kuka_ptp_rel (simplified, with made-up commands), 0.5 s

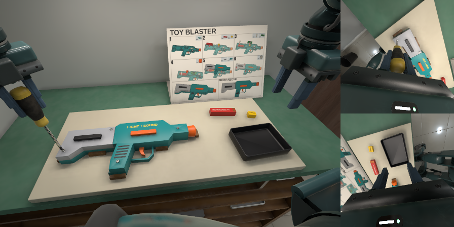R joints 109 87 -83 120 -76 112 -42, 317 -392 223, 0 -1 -100, -98 21 0, 52. L joints 117 39 -102 96 111 -93 87, 463 174 227, -1 1 -100, 52 -85 -1, 29. Torso joints 346. Base. Head -19 43. Camera 108 -27 459, 69 -24 -68, -33 -95 0

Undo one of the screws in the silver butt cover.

R: PTP_REL {A1 0.05, A2 -0.07, A3 0.05, A4 -0.03, A5 0.06, A6 0.09, A7 0.06}
L: PTP_REL {A1 -3.85, A2 0.56, A3 5.60, A4 0.85, A5 -2.87, A6 -3.12, A7 -60.61}
L: GRIP(0.4)
